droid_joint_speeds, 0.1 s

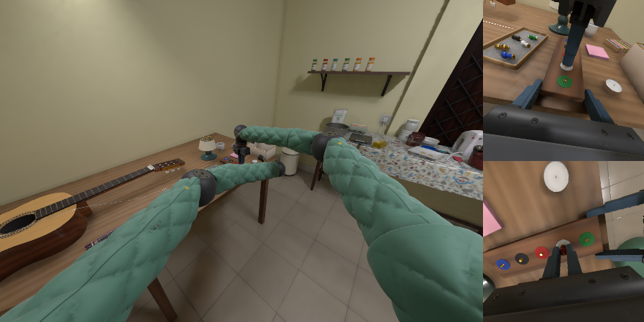R joints 90 27 -101 57 -84 80 -89, 1030 -256 44, 0 0 -100, -88 -47 0, 13. L joints 82 -22 -113 41 36 -88 -70, 971 -296 17, 75 51 -42, 56 -83 0, 80. Torso joints 556. Camera 154 -29 580, 84 -22 -50, -25 -97 0

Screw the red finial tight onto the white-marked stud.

[0.00, -0.01, -0.01, -0.01, 0.02, -0.01, 2.03, 0.92, 0.00, 0.00, 0.00, 0.00, 0.00, 0.00, 0.00, 0.33, 0.000]
